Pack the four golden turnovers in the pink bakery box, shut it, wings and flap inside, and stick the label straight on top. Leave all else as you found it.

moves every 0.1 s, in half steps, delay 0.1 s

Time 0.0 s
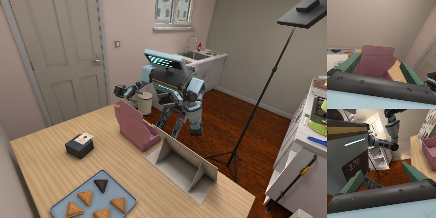C533 R463677571595507471470515406110e425710654 L508628480405507468468496595110e584699499

hold
R490500503501502508500
R473500505500506520500
R446500511501510541500
R415498514502516565500
R391496519501520582500e435398530
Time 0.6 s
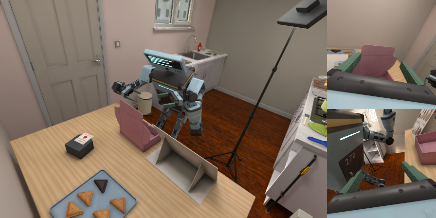C533 R457677572592522467464510407110e420704656 L508628480405507468468496595110e584699499

R379494521502522588500e446396533
R375492523503522589500e459400539
R372488524502522591500e472406539
R369484524502522591500e485420539
R369482527502522591500
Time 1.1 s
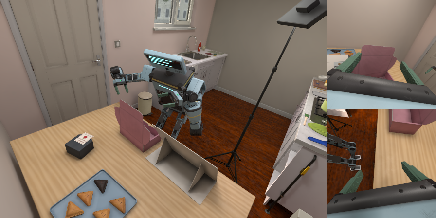C533 R421674579532582453452471417110e407678665 L508628480405507468468496595110e584699499

R368478526502522591500
R371474525501522590500
R379470514498516590500
R396468499496508589500
R418468478495498587500
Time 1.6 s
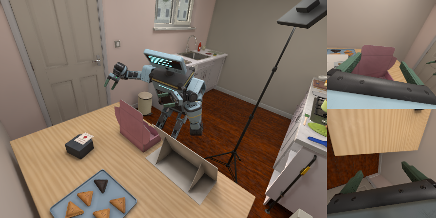C533 R387667584452575454477439425110e408668673 L508628480405507468468496595110e584699499

R439468457494486585500
R464468433494472582500
R485470412494462582500
R502472397495454580500
R513474390496450579500
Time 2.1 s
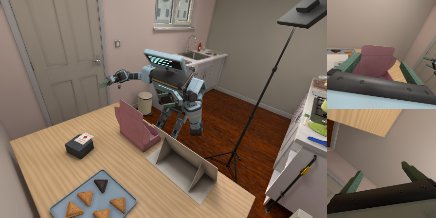C533 R375658571424526440535438430110e410674675 L508628480405507468468496595110e584699499

R518476390496448579500
R521480392499446578500
R530490401503446577500
R540500414509446576500
R551514428517448575500
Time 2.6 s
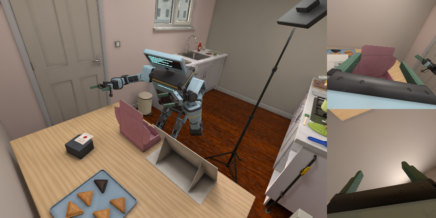C533 R381650541465478409593495465110e409682667 L508628480405507468468496595110e584698499

R559526445523452574500
R565536462529454574500
R570544479535458571500e476436486
R570548489540462569500e481446485
R573552489541464571500
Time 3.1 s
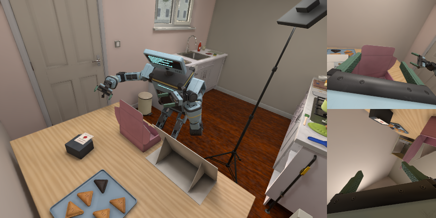C533 R397657531515496401579560510110e403670660 L508628480405507468468496595110e584699499

R570548486540466572500
R573548479540468575500
R576546471539470579460
R578542462538472581460
R579538455535476581460
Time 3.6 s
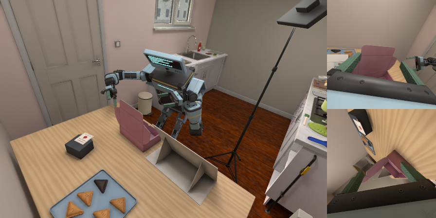C533 R416670525527549417516583554097e398661648 L508628480405507468468496595110e583699499

R578534449533478584460
R576534445533478584464
R573540440534478586500e535458339
R568544439533478584500e555454340
R565544440531478583500e573460346
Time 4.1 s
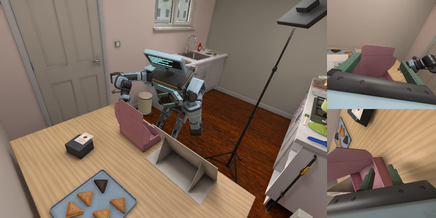C533 R435679512494579439453552571039e401653611 L508628480405507468468496595110e584698499

R558540446528482571500e582468366
R539530460519488550500
R523520475512492530500
R507514491506496512500
R502502497
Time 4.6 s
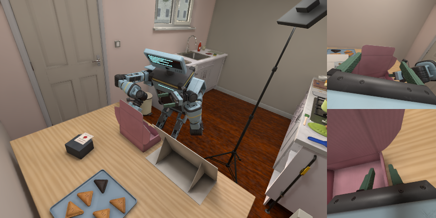C533 R448689499456577453427500568039e419646581 L508628480405507468468496595110e584698500

hold
R502502501500500500500
hold
R497506500500500500494
R490516500
R486528499
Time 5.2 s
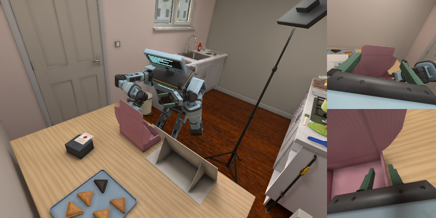C533 R448689499456576453427500568037e419646581 L508628480405507468468496595110e584698500

R487538494
R489540491
R492534491
R494526495
R497514498
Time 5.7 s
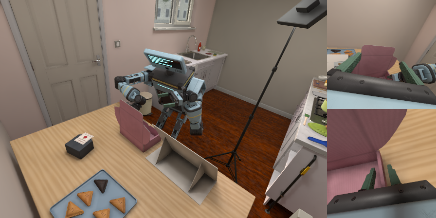C533 R445698497456577453427500568033e419651581 L508628480405507468468496595110e584698500

hold
hold
R502500501501500498475
hold
R500500500500500500500
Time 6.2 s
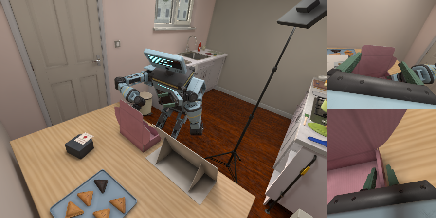C533 R444700497456577453427500568028e419652581 L508628480405507468468496595110e584698500

hold
R497500500
R492500504
R485500509
R475500516
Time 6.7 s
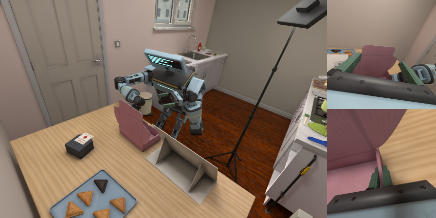C533 R443700498457577453427500568009e418652582 L508628480405507468468496595110e584698500

R460500525
R447500532
R436500539e459492555
R424500547e455492569
R416500551e456496578
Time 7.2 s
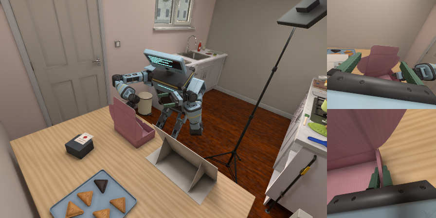C533 R432700505456577453427500568009e410652592 L508628480405507468468496595110e584699499

R409500553e461496581
R411502555e465498587
R410500556e472498585
R411500555e477498584
R412500553e482498580
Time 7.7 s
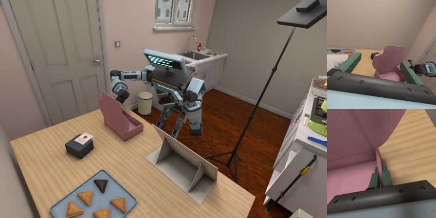C533 R406700521457577453427500568009e400651615 L508628480405507468468496595110e584699499

R418500550e487498574
R427502544e493500561
R439500539e496500550
R451500530e498498542
R461500523
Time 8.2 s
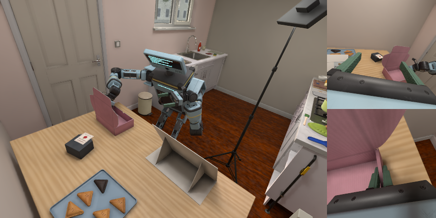C533 R387700533457577453426500568009e397651633 L508628480405507468468496595110e584698499

R474500513
R487502507
hold
R499500502
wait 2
R500500500500500500525
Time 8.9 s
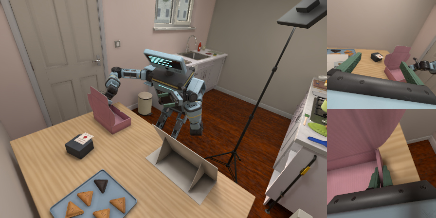C533 R382700536456577453427500568009e397651638 L508628480405507468468496595110e584699499

R500496503
R509474512
R520450523502500501497
R528440545504488501500
R530446565506472499500
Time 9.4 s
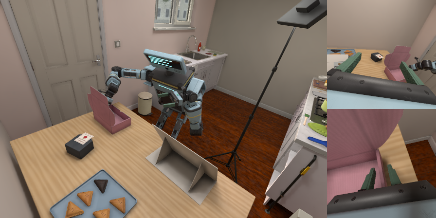C533 R384695538456577453427500568034e397649640 L508628480405507468468496595110e584699499

R529466586510456500500
R526484599514444498500
R527490605514438498500
R527490605514436498500
R527492608516434500500
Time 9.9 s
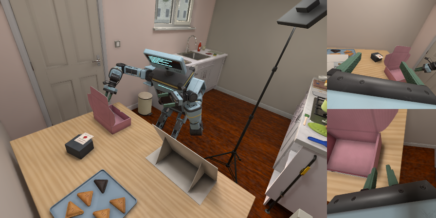C533 R392686561477582447406495532026e403648667 L508628480405507468468496595110e584699499

R526492609516434500500
R526492609517436498500e541512568
R524492611517436498500e538514555
R524492611517434498500e536514548
R523490610516436500500e532510540
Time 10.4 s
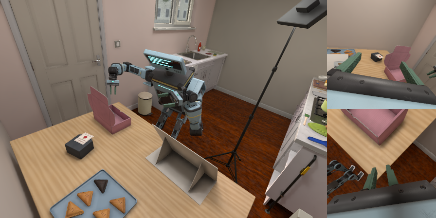C533 R399684591508589455404494473026e414651688 L508628480405507468468496595110e583699499

R520492597514446498500e526510531
R515494578511458499500e521506522
R507498543507474498500e509504507
R502500514
hold
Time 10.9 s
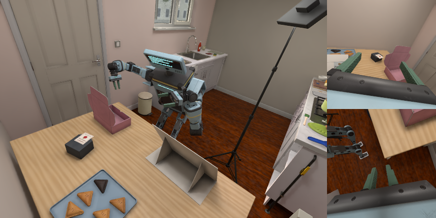C533 R404682613524593471425499434026e421653696 L508628481405507468468496595110e584699499

hold
hold
B502503501
B505508502
B509513503
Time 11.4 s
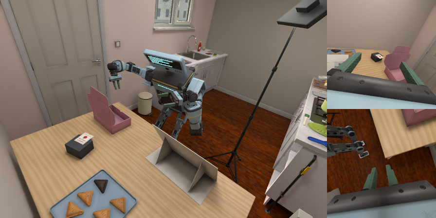C533 R404682612525593472425500434026e421653695 L508628480406507468468496595110e584699499

B513518504
B517523506
B519527507
B521531507
B523533508
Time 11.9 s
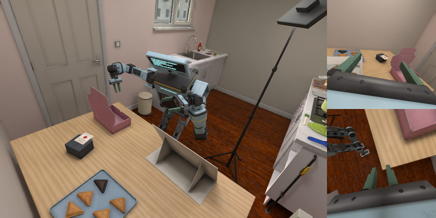C533 R409682596526593472427500432026e424653681 L516628466406507466466496594110e591699488

B525535509
B526536509
B526537508
B525536508
B524535509
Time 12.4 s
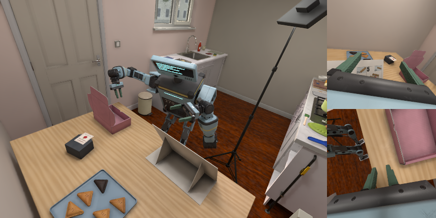C533 R419682569527593473429500430026e431653655 L530628443407507463463496593110e603699467

B522532508
B520529507
B518526506
B515522506
B512517504
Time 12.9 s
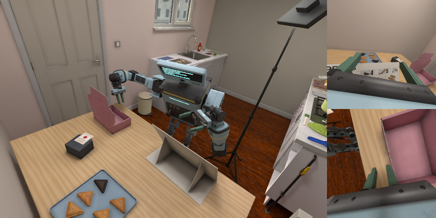C533 R428682548527593474431500428026e437653633 L542628424408507461460496592110e615699450

B508511503
B504506501
hold
hold
B501501501
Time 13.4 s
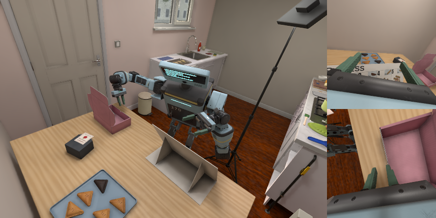C533 R430682542527593474431500427026e440653626 L545628419409507460460496591110e619699445

B502502501
B503503501
B503504501
B503505501
B504505501
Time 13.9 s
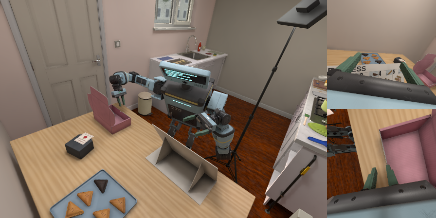C533 R431682540528593474431500427026e440653624 L546628418409507460459496591110e620699443

B504506501
B504506502
B505507502
B505507502
B505508502
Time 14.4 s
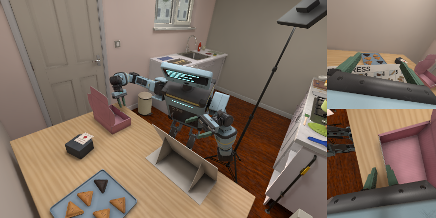C533 R433682536528593474432500427026e441653620 L549628414409507459459496591110e622699440

B506508502
B506508502
B506509502
B506509502
B506509502
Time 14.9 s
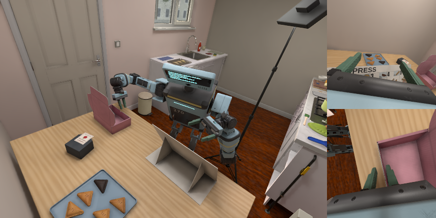C533 R435682530528593475432500426026e443653614 L552628409409507458458496591110e626699436

B506509502
B507509502
B507508502
B506508502
B505508502
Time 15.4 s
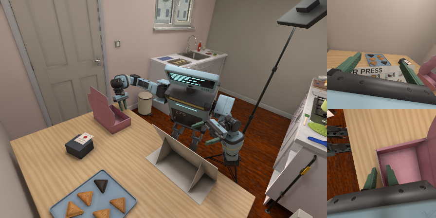C533 R438682523528593475433500426026e445653608 L556628403410507458457496590110e629699431

B505508502
B505508502
B505507502
B505507502
B505506501
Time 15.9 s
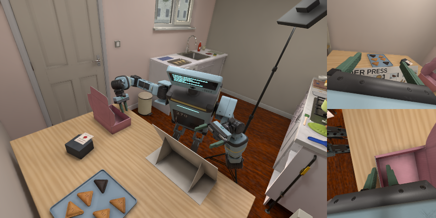C533 R441682518528593475434500425026e447653602 L560628399410507457457496590110e632699427

B504506501
B504505501
B503504501
B502503501
B502503501
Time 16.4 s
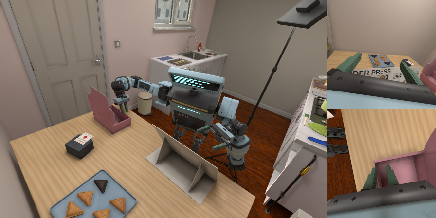C533 R442682514528593475434500425026e449653599 L562628396410507457456496590110e635699424

hold
B501501500
hold
hold
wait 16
R490500520502506501500
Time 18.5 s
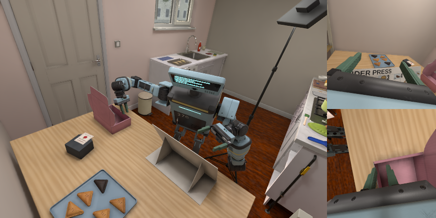C533 R443682513528593475434500425026e449653597 L562628395410507457456496590110e635699423

R478500541502512501500
R464500561502518501500
R459500572503520502500
R464500566503520502500e537514534
R473498550503514502500
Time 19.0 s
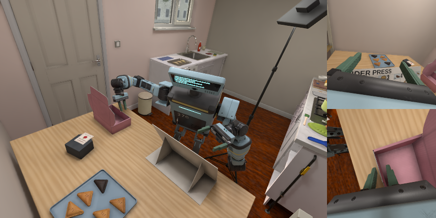C533 R436682525524593473425500433026e456654605 L562628395410507457456496590110e635699423

R485500526503508502500
hold
R500500500
R500500500
hold
B499504500
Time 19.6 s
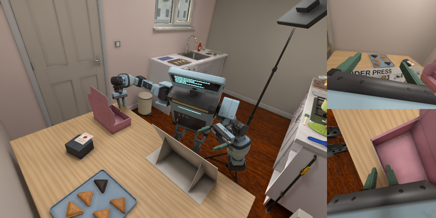C533 R432682532521594473421500439026e459656608 L562628395410507457456496590110e635699423

B498510500
B497518500
B496524501
B495529501
B494532501
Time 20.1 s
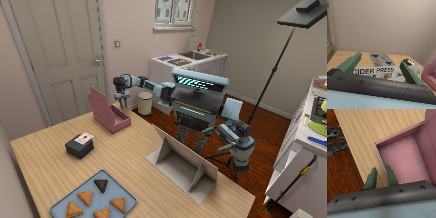C533 R439682530521594473421500439026e466656606 L569628393410507456456496590110e642699421

B494533500
B494533500
B494531501
B495527501
B496521500
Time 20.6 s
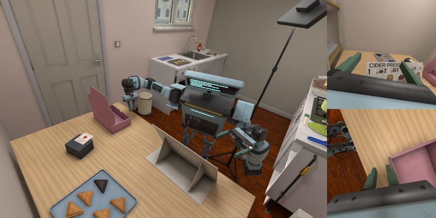C533 R456682525521594474421500439026e483656601 L587628388410507456456496590110e659699416

B498514500
B499507500
B500502505
B501500516
B502499532
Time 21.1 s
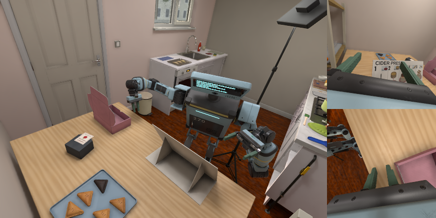C533 R463682522521594474421500439026e489656598 L594628386410507456456496590110e667699414

B503500546
B504501558
B504501566
B504500570
B504500570
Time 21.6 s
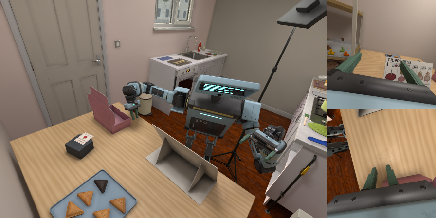C533 R465682494526594478434500425026e477656574 L619628383420507440440496580110e685699425

B504501566
B504501558
B503500548
B502500534
B501500518
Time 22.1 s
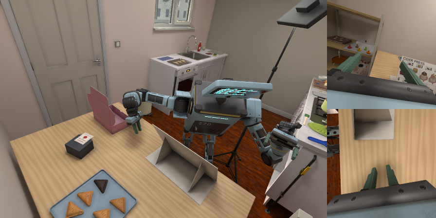C533 R475682461530594484451500413026e469656540 L648628387435507425424496565110e706699443

hold
hold
hold
hold
hold
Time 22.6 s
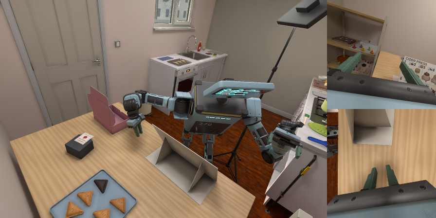C533 R478682455530594485455500410026e469656535 L655628389438507422421496562110e708699445

R489506471500502500500
R476512440500504500500
R467516413500506500500
R462518399500506500500
R459520394500506500500
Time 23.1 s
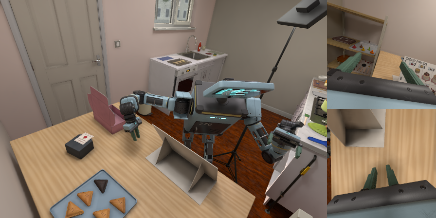C533 R473684444530594484453500412026e465653526 L655628389438507422421496562110e708699445

R459520391499508502500
R459520391499508502500
R459520391499508502500
R457520393499508502500
R459520394499508502500e517490388
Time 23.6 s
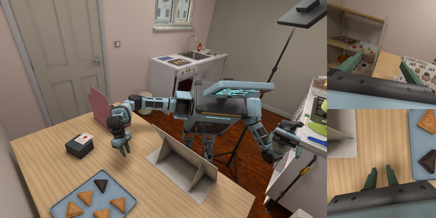C533 R463689418530594483448501414026e463649498 L655628389438507422421496562110e708699445

R463520402499506502500e526490393
R465518412499506502500e534490399
R473526431499506502500e533496414
R483544456499506502500
R490548480
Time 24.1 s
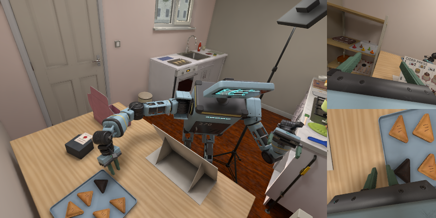C533 R453696390529594481443501418026e470647470 L655628388438507422421496562110e708699445

R495528496
R498506499
hold
hold
R502502501500502500500
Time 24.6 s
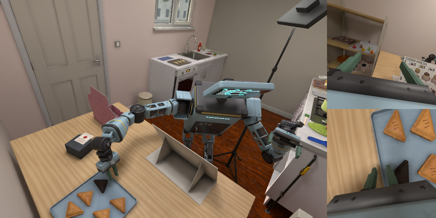C533 R452702388528594480441500419026e472649467 L655628389438507422421496562110e708699445

R500506503
R500510503500502500500
R503512502
R503512502499502502500
R500510503
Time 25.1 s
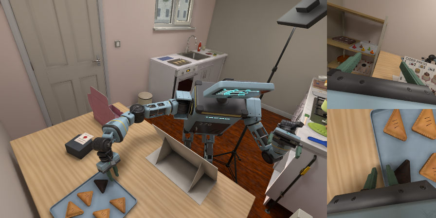C533 R452704388527594480440500420026e471650468 L655628388438507422421496562110e708699445

R499510502
R500512500
R500512500
R500512500
R500512500
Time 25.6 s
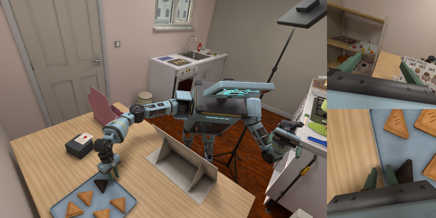C533 R452707388527594479440500420026e471651469 L655628388438507422421496562110e708699445

R500512500
R500510500
R500512500
R500512500
R500512500
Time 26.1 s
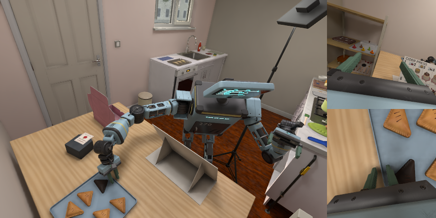C533 R452710388527594479440499420026e471652469 L655628388438507422421496562110e708699445

R500500500
hold
hold
hold
hold
hold
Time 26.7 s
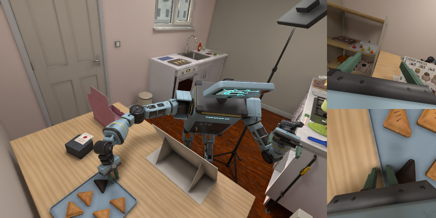C533 R452710388527594479440499420026e471652469 L655628389438507422421496562110e708699445

R502498501500502497474
R500498503
R501498506
R507498508
R512498514
R515498522
